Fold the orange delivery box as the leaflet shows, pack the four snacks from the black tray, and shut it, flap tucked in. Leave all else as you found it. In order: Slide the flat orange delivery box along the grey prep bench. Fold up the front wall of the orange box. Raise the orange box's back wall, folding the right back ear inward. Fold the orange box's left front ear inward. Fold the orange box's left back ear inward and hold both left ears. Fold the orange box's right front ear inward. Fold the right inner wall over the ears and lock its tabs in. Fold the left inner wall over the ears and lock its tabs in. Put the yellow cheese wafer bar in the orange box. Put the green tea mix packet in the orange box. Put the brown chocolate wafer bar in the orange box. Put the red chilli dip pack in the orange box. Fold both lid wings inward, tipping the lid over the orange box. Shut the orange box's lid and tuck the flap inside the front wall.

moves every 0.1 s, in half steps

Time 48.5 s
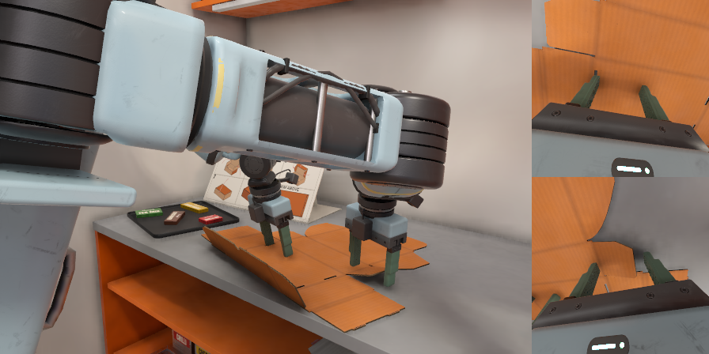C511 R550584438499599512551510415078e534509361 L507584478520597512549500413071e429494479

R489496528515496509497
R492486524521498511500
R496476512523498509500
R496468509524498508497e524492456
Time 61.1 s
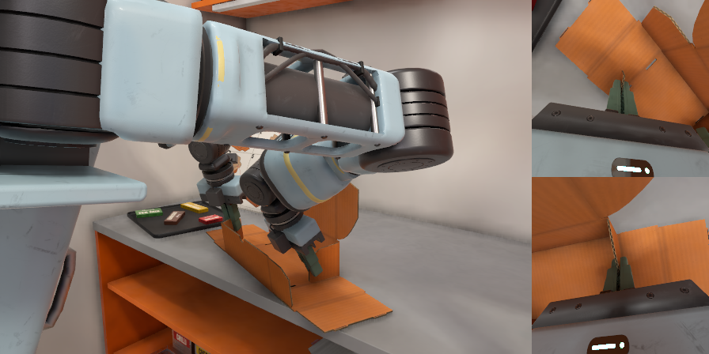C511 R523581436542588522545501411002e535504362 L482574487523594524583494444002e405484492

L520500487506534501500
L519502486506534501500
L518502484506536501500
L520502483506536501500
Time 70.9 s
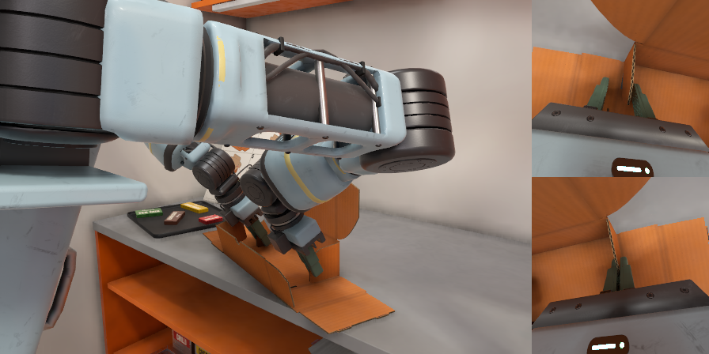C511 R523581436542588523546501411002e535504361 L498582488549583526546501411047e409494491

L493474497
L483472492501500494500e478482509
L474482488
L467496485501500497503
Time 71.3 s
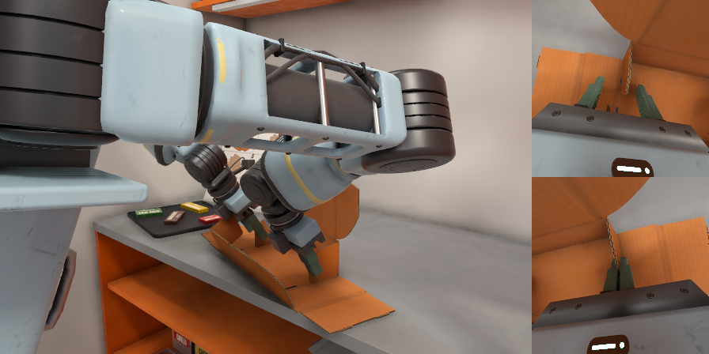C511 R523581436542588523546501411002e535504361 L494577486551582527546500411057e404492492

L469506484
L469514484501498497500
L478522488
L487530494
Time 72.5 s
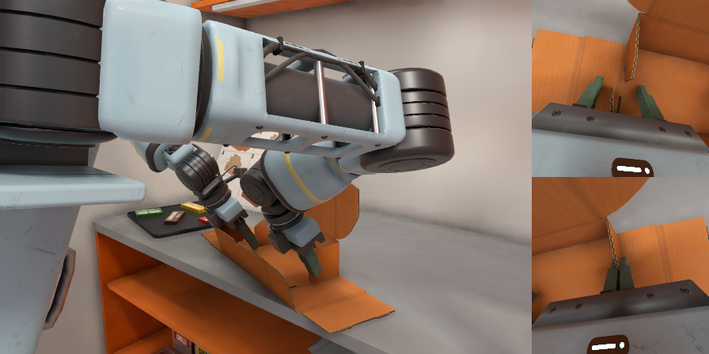C511 R523581436542588523546501411002e535504361 L491581484550583526546500411060e403494493

L510522505
L505522504
hold
hold
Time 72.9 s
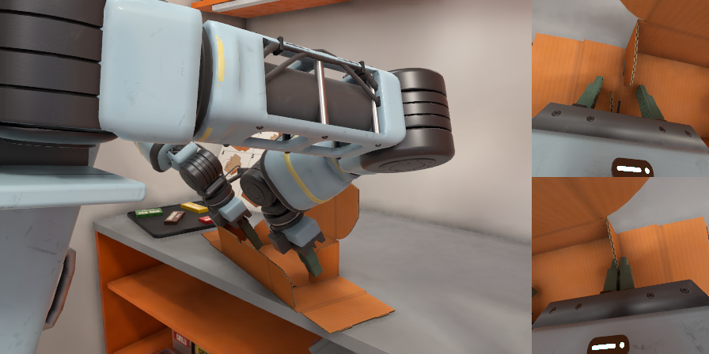C511 R523581436542588523546501411002e535504361 L492582485550583526546500411060e404494492

L505524504502496496492
L510524505502494496500
L513526506
L514524503
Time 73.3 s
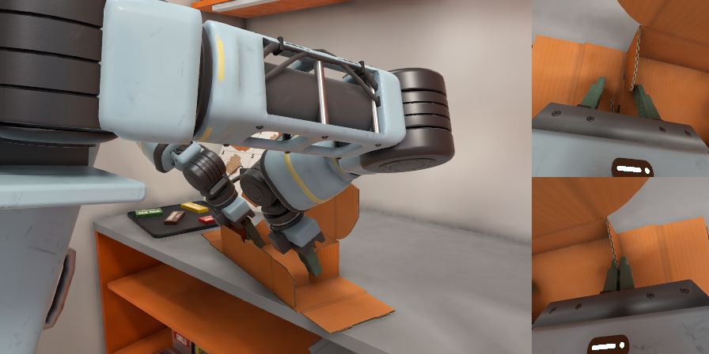C511 R523581436542588523546501411002e535504361 L494582486549583526548500412052e406495492

hold
L502522499
hold
hold
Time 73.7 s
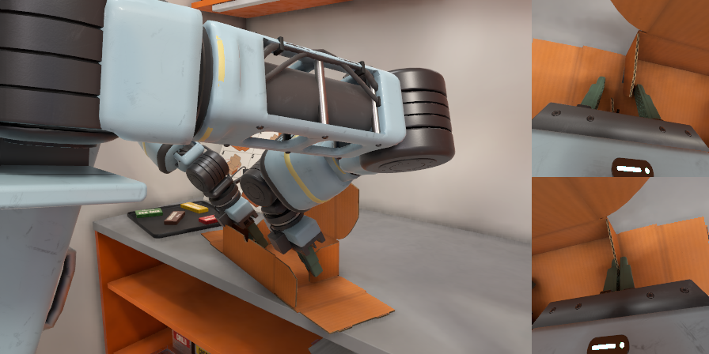C511 R523581436542588523546501411002e535504361 L495583487549583526547500412052e407495491

R499512498 L496518498502498496487
R500510500496500505500 L495518496502498496473
R500506500495500508500 L493516497
R500504500495500508500 L492516495502498496478
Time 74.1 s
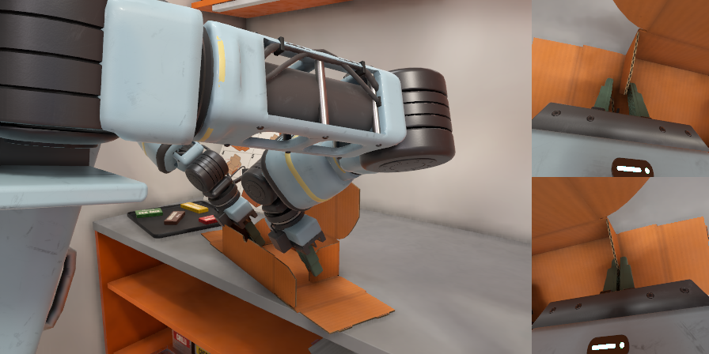C511 R523581436540589522546501411002e535504361 L495582487549583526548500412025e406495492

R501502502497500507500 L493514497
R501500502497500507500 L492516498
hold
hold
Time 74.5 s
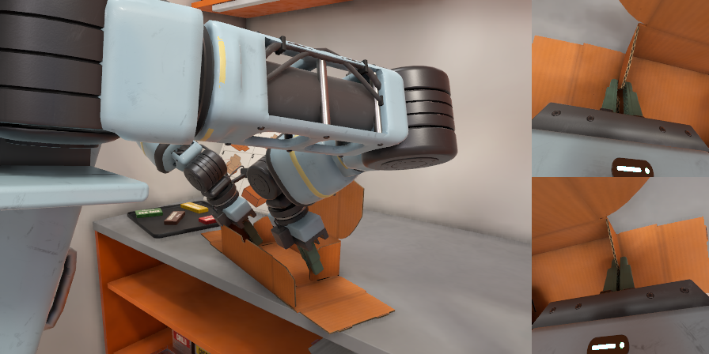C511 R523580436537591520546501411002e535504361 L494582486549583527548500412012e406495492

hold
L496516500503500498488
hold
hold
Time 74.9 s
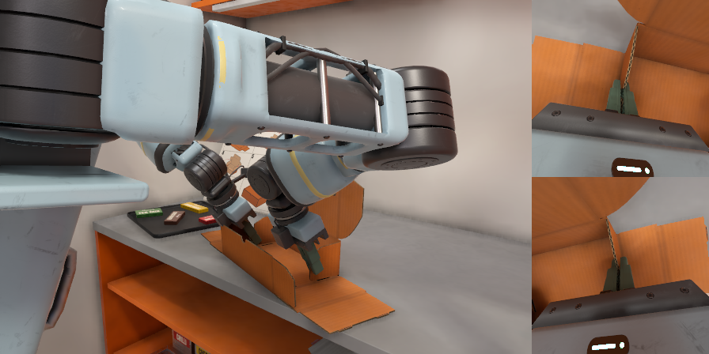C511 R523580436537591520546501411002e535504361 L494582486549583527548500412003e406495492

L497518502
L498514501
L499510503
L501506502
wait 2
R500502500500498500516
hold
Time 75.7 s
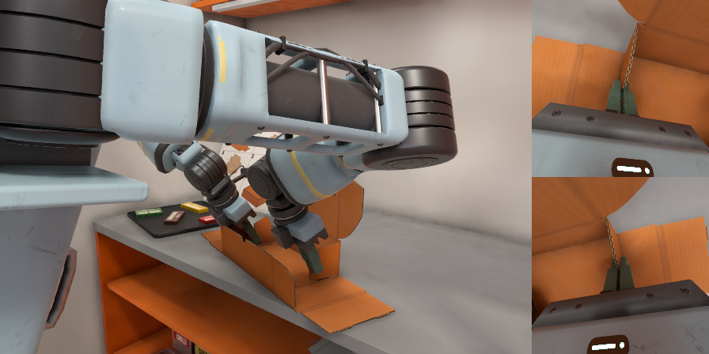C511 R523580436537591520546501411008e535504361 L494582486549583527548500412003e406495492

R501502502
hold
R495500515500500500510
R487494539500496500500
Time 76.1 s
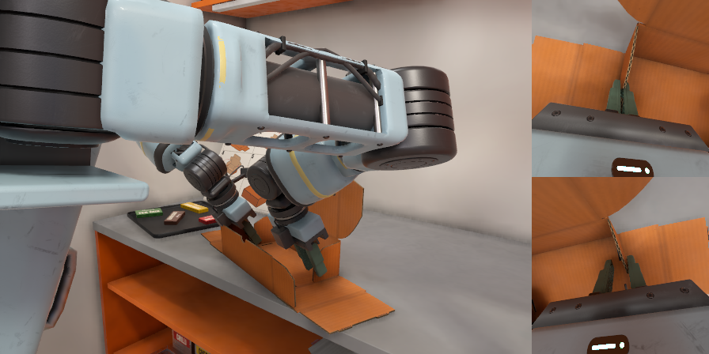C511 R523580437537591520546501411029e535504362 L494582486549583527548500412003e406495492

R484492557496496505500e472496549
R493496564491498513500 L501508502501500497500
R504498559491500515500
R511500547493500511500
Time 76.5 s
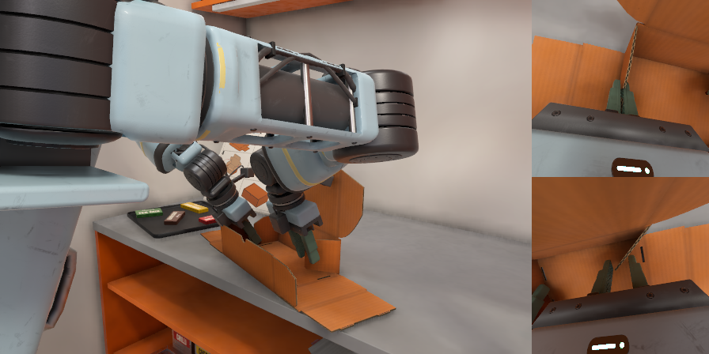C511 R522579450530594516548500412029e528504371 L494582486549583527549500413003e405495492

R511502533497498507500
hold
hold
R502500499500500500500
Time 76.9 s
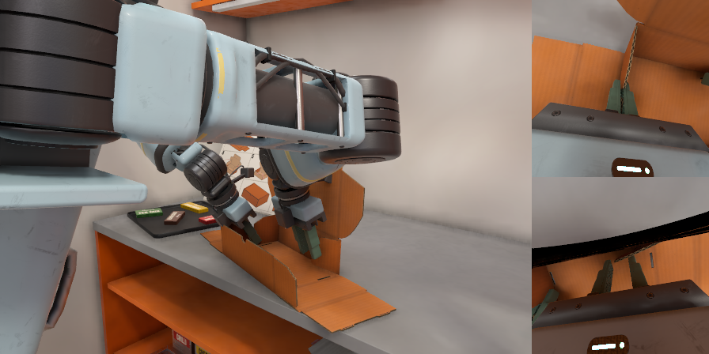C511 R523579454526595515548500413028e526505374 L494582486549583528549500413003e406495492

R503500501
hold
hold
L501506502
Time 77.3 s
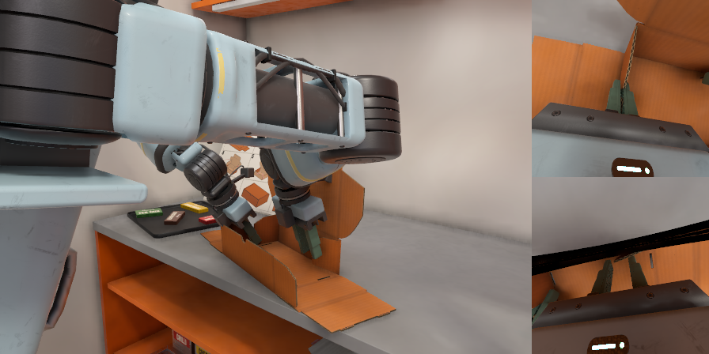C511 R523579454526595515548500412028e526505374 L494582486549583528549500413003e406495492

R494482487501500502495
R481448462500498504500
R475428438503496505488e547452444
R478430424506496506500e551452430
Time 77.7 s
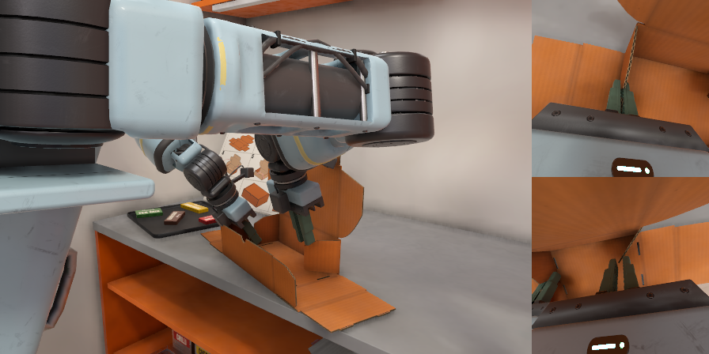C511 R519568444524595518550504414011e532499367 L494582486549583527548500413003e405496492

R474450414506498506497e546468423
R461476409508498505500e538486426
R451496403507498503500e532498430
R448502403507498503500e525504435
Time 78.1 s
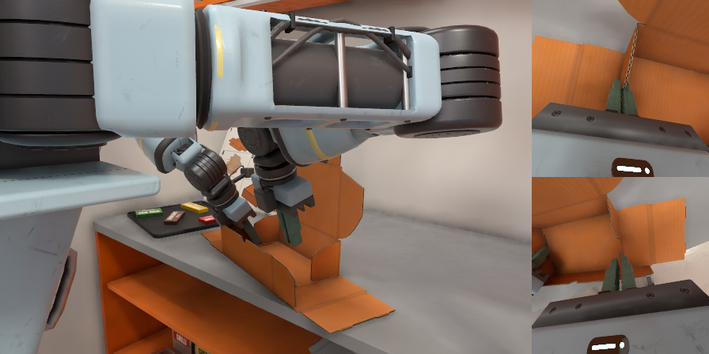C511 R510562424521595524551510415006e541495351 L494582486549583527548500412003e406495492

R453516414505498504494e518514446
R462542429504498502500e510528460
R479568456e502542477
R500582488501500502500e496548490
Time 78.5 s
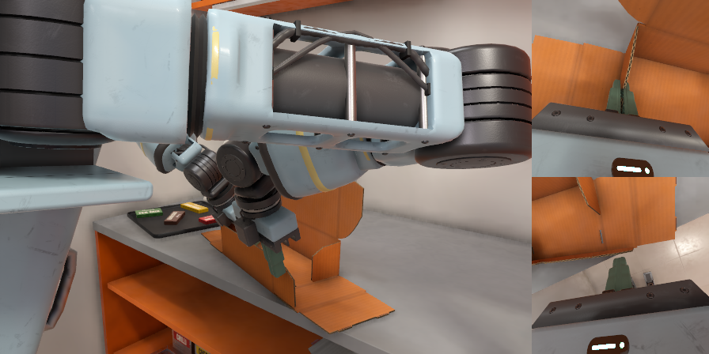C511 R504572412520594527552513416000e543500342 L494582486549583527548500412003e405496492

R522570512e496536498
R543534527e499510498
R550502542498500504500e500490504
R543496553495500510500e496488519
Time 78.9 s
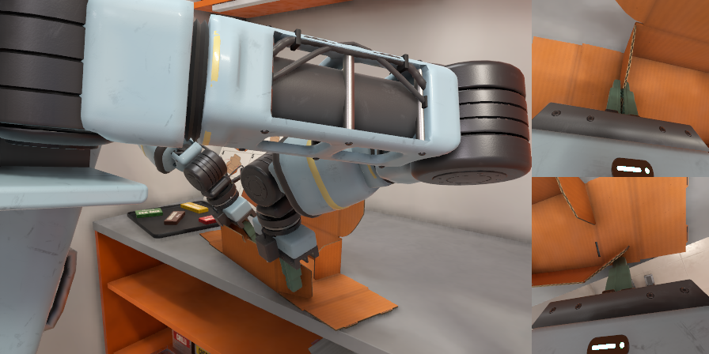C511 R512579418517595526552514416000e543504342 L494582486549583528550500413003e406496492

R525498562491500515500
R507498567488500519500
R482498566489500521500
R463500557490500518500
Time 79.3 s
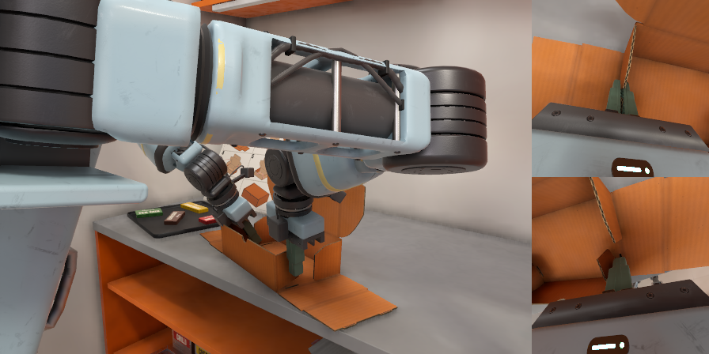C511 R512579432503598518550514414000e539504352 L494582486549583528549500413003e406495492

R450500544491500513500
R446500527497500507500e479502542
R458502512
R481502503
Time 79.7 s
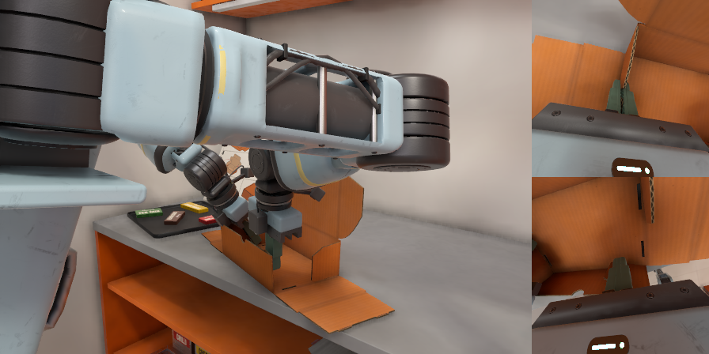C511 R502579437498599516549514414000e535505362 L494582486549583527548500412003e406495492

hold
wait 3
R500500500
hold
hold
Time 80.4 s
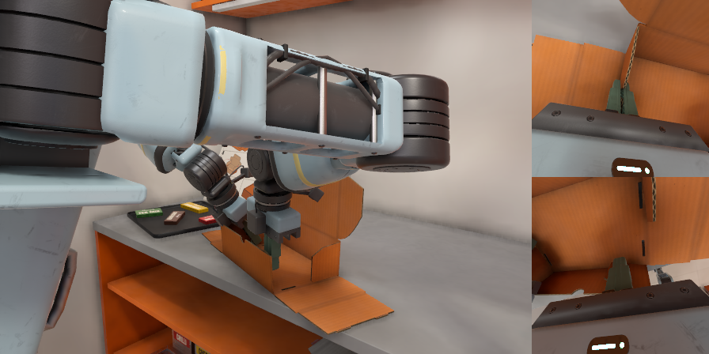C511 R502579437498599516549514414000e534505362 L494582486549583527548500412003e405495492

R543498482502502496500
R585496463506504491500
R593490441515502490500e543484404 L501506502
R577484428522498493500e543484381
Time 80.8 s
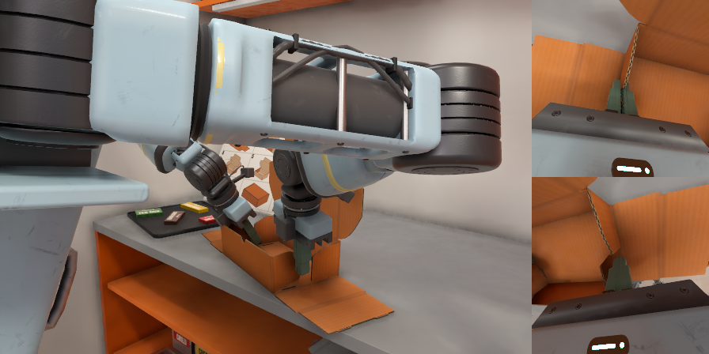C511 R518577427504597524549519415000e541503349 L494582486549583527548500412003e405495492

R569480421523498499500e535488364 L501504502
R567480420525500506500e522492359
R564482422524504508500e509494360
R564484422523506509500e496494366 L501502502
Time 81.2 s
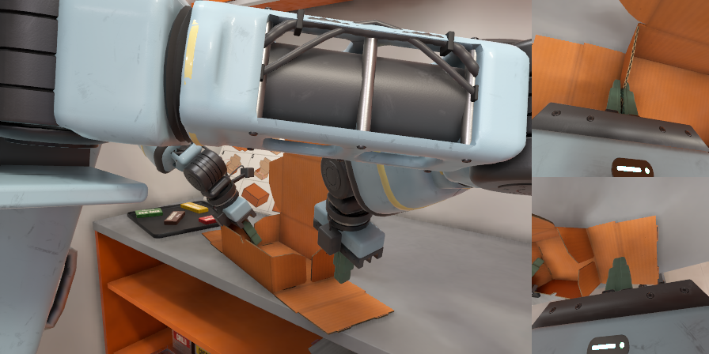C511 R533573410502591541547536419000e546501319 L494582486549583527548500412003e405495492

R566482421524508511500e485492368
R560484427521506511500e478492386 L501500502
R538506452513504506500e483500435 L502490503495500496500
R513528487 L500480504490500492500
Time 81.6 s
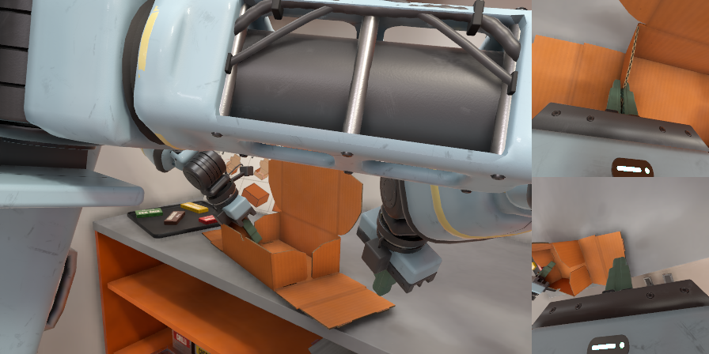C511 R543572397499585553541548423000e542500296 L494580486551582526548497412003e405495492

R499538503 L499474506486500492500
R496534505 L499474503486500492500e481482507
R489518521 L502482499
R480500539
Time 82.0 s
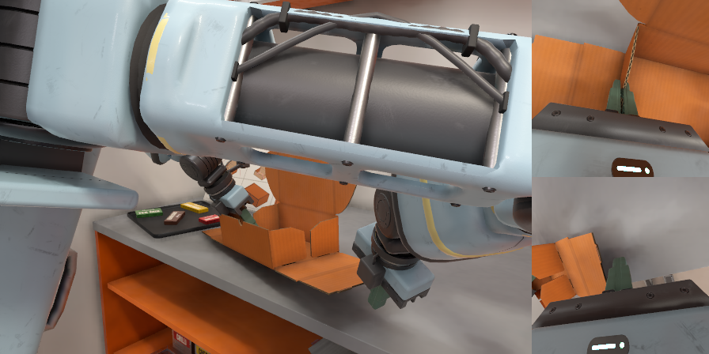C511 R542578399499585552541548423000e543503299 L494576486555581520548489413003e401492494

R477466545507500503500 L500508500504500502500
R477440543511500507500 L500518500508500505500
R471434551514500508500e507482522 L505520492509498504500
R463446561511500507513 L505520492509500504500
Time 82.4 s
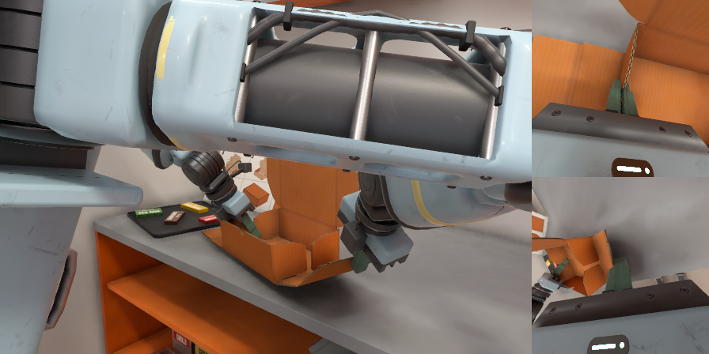C511 R536566411496580559539556427000e544501304 L494579486552582525549496413003e403494493

R461458569504500502500 L502518496507500503500
R460468572496500498534 L501514497504500502500
R461478569491500494500 L501506494
R466488562486500492529e502486593 L501506497
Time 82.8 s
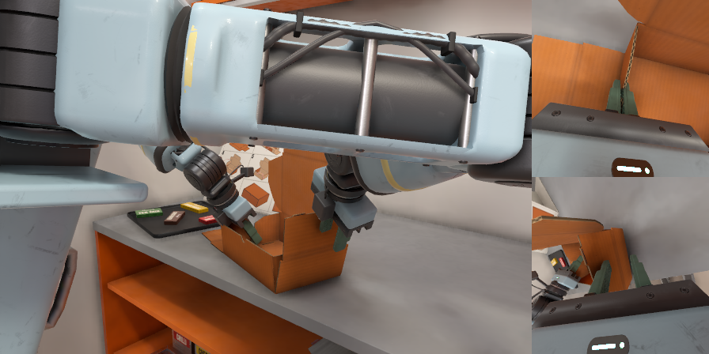C511 R529560424497582557539554425035e546500319 L495581486550582528548500412003e405495492

R471498556483500492500e498484594 L499508498
R476504548485500491500e493488582
R487508527490500492500 L497508499
R495502510
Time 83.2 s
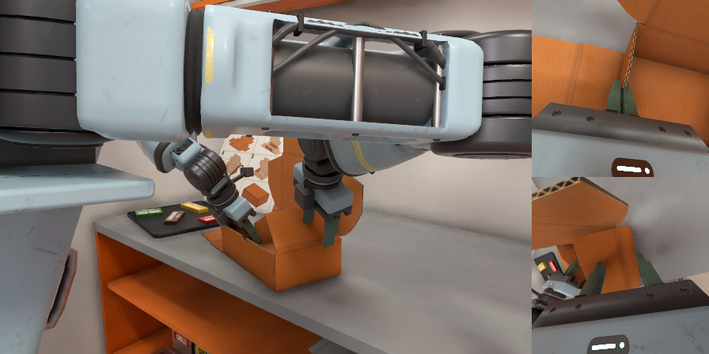C511 R524560434502588548542543420055e545498336 L494581486550582527548499412003e405495492

R498500501
hold
R498500504500500500505
R496508519498500494500
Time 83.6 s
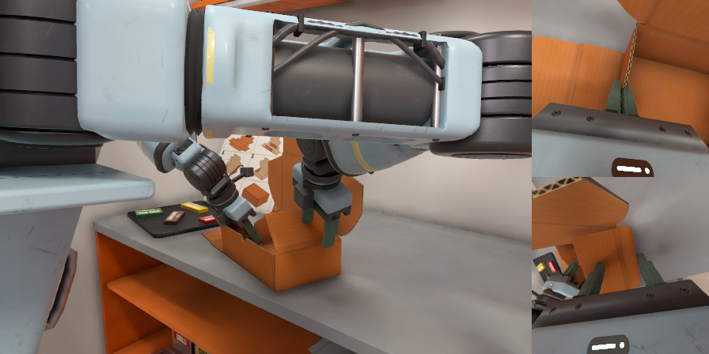C511 R524561434502588547542542420059e545498336 L494581486550582527548499412003e405495492

R493518533497502488512
R489528535499504484500
R490534530502506480497
R493540519501506478500
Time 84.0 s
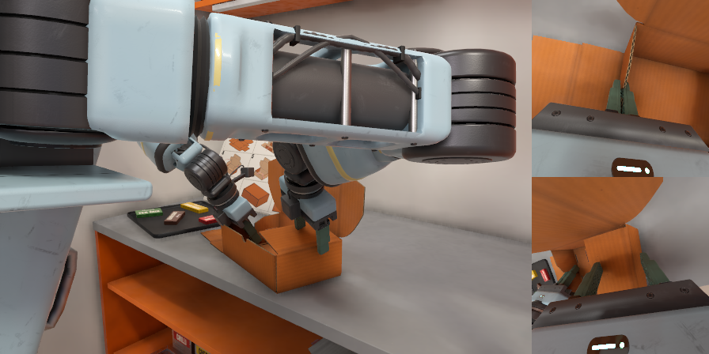C511 R521567441516587546545535418067e542500346 L494582486549583528549500413003e406495492

R495544510499506477489 L499508498
R499544503496506474500e483518537
R501544497495506473485e481516541
R504542495492506472500
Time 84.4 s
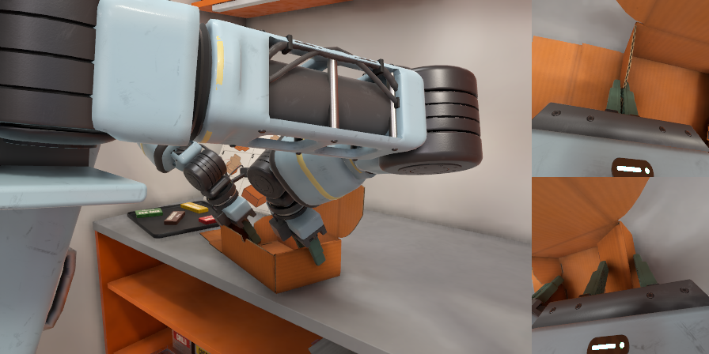C511 R522575440536584541547522414043e538504354 L494582486549583528549500413003e406495492

R500538493490502476489
R503526493489500483500
R502516496490500492490
R506502494491500496488
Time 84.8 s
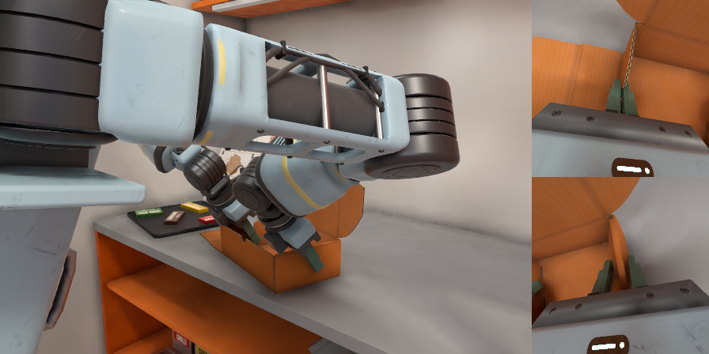C511 R522579439547582534548509413026e535506360 L494582486549583528549500413003e405495492

R504494495491498496490
R506488491490500495490
R509486487489500493490
R508488490492500495490
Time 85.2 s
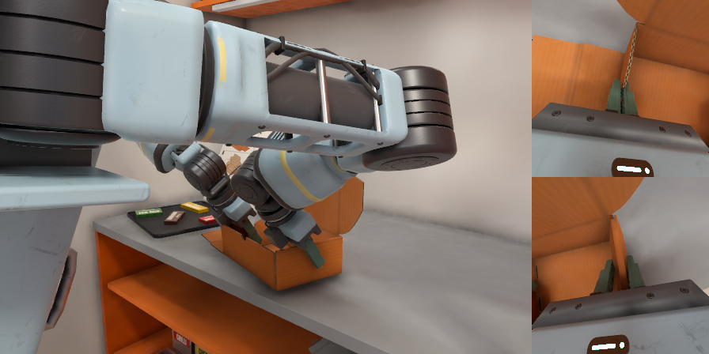C511 R523576437549582529548502412023e535504361 L495581485551582526549498413003e405495492

R506492494495500496490
R504494495496500498490
hold
hold
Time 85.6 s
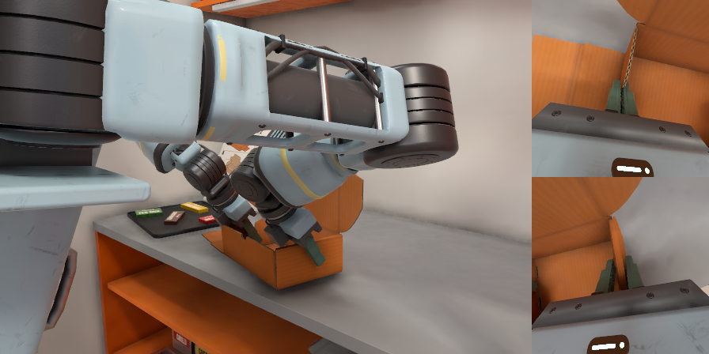C511 R523575437549582529548502412020e535503361 L495581485551582526549497413003e405496492

R503500498496498498490
R503500498496500498490
R503500498497500499491
R502500499497498499492
